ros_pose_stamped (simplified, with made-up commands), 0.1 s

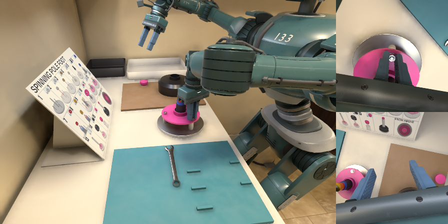R 474 -303 273, 46 21 -86, 43 -90 1, 66. L 327 -42 71, 0 1 -100, 89 46 1, 12. Base. Camera 517 580 477, -14 -85 -52, -99 16 0
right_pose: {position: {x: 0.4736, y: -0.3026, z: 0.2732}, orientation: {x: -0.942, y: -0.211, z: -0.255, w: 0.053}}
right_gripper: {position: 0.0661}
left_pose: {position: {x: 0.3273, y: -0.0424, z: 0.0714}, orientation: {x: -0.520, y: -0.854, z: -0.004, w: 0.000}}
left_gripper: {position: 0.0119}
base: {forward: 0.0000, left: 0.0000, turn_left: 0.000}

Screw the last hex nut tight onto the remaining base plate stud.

right_pose: {position: {x: 0.4740, y: -0.3026, z: 0.2730}, orientation: {x: -0.942, y: -0.212, z: -0.255, w: 0.053}}
left_pose: {position: {x: 0.3283, y: -0.0433, z: 0.0714}, orientation: {x: -0.650, y: -0.760, z: -0.004, w: 0.000}}
left_gripper: {position: 0.0000}
